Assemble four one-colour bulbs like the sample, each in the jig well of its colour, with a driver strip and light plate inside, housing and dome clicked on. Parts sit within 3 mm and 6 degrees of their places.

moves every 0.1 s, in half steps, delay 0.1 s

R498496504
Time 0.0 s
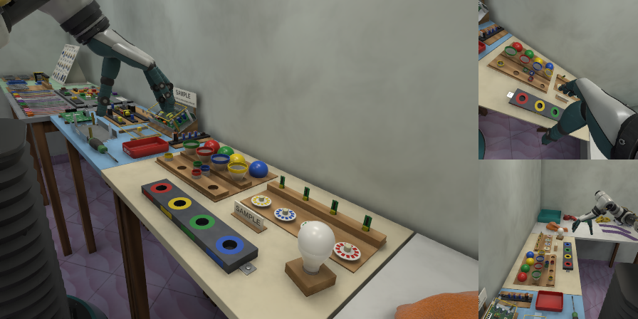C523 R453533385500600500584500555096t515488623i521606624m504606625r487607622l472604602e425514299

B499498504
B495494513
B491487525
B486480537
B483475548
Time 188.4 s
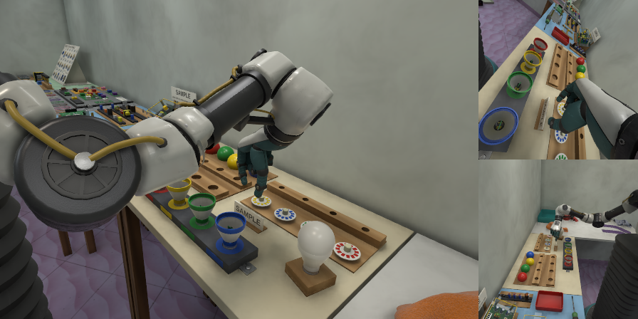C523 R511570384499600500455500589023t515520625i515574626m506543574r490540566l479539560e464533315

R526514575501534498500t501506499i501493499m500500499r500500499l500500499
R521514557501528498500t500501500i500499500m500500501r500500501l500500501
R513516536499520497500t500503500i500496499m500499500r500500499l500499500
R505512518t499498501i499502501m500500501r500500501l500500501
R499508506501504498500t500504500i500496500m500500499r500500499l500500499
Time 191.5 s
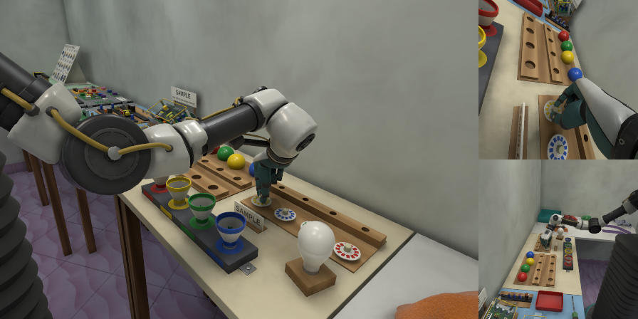C523 R518586401500600500482500598004t515532624i516559625m506544575r490540567l478539560e459536335

R460464491t500501500i500499500
R438458488500504500500t500507498i500496498m500500499r500500499l501500499
R422456483500504500500t501511497i501492497m500500497r500500497l501500497
R410456482500504500500t501512496i502490496
R403458482500504500500t501511497m500500497r500500497l501500497
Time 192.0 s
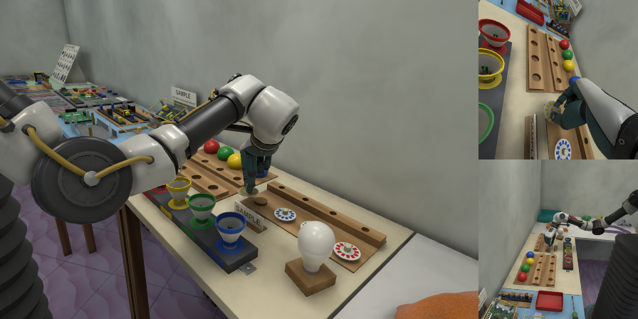C523 R510579400500600500484500599003t515533624i516557625m506544574r490540566l479539559e455541324

R400456480500506500500m500500497r500500497l501500497
R400458480m500500497r500500497
R403460482499504502500m500500497r500500497l500500498
R410468482499504502500m500500497r500500497l500500498
R423482486
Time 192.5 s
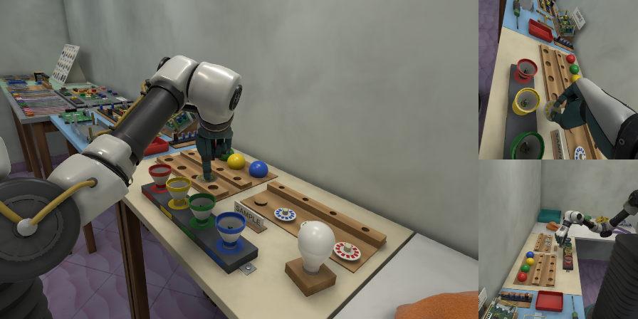C523 R484568394501600500488500599001t515534624i516556625m506544569r490540561l479539554e446547311

R439498489500502500500m500500497r500501498l500501498
R463512495500502500500
R481518498m500500497r500501498
R495516502
Rm500501498r499501499l500501499
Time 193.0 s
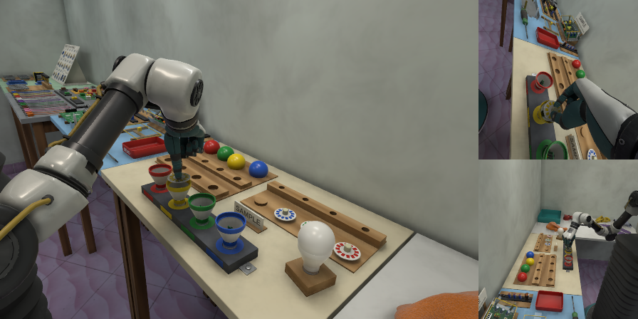C523 R471568392500600500490500600002t515534624i516556625m506544565r490541558l479540552e436552307

hold
R499498502
Rr500502499l500501500
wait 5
R499498502
hold
hold
hold
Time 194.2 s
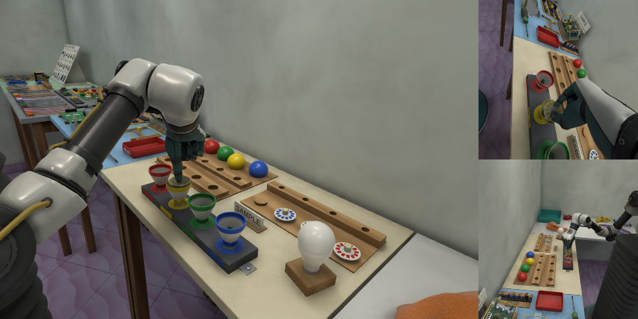C523 R472570392500600500490500600002t515534624i516556625m506545563r490543556l478542551e436552308

R496500500501500503500
R496504500502500505500
R496506498
R497506501t502511497
R497506501502500501500
R497506501
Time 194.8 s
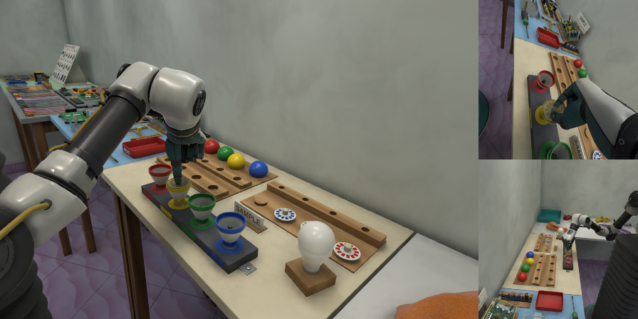C523 R471571392498600501490499600002t515534624i516556625m506545563r490543556l478542551e436552306

R498506499
R497504501
hold
hold
hold
